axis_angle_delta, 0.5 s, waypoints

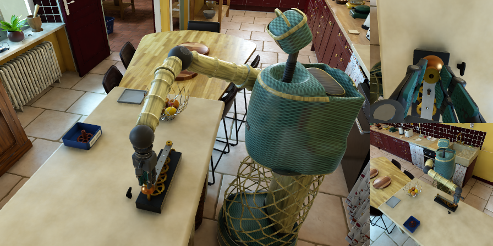R 705 324 177, 1 1 -100, 86 -51 0, 27. Base. Camera 615 1070 1037, -7 -79 -61, -100 9 0

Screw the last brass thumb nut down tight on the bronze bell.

position: -0.2 0.1 0.0; rotation: 0.00 0.01 -1.00 62.0; gripper: 1.5
base: 0.0 0.0 0.0
